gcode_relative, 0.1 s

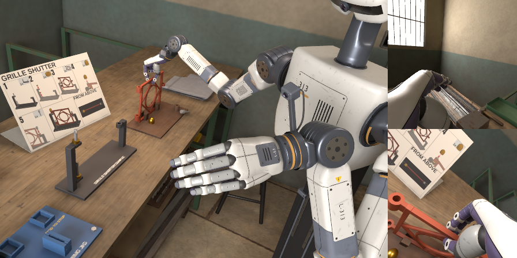R 224 -806 187, 0 0 -100, 64 -77 -1, 1, tips 15 34 124, 23 50 125, 6 50 126, -10 40 58, -21 39 52. L 552 127 471, 57 -58 -58, -82 -38 -42, 96, tips 15 12 123, 21 -106 124, 4 -106 125, -13 -107 122, -28 -104 102. Camera 818 504 811, -48 -72 -51, -87 48 14

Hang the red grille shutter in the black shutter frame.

T1 G91 G1 X0.1 Y0.1 Z6.0 A0.0 B0.0 C0.0 S0.0
T1 M100 (ring) -0.9 0.7 -0.5
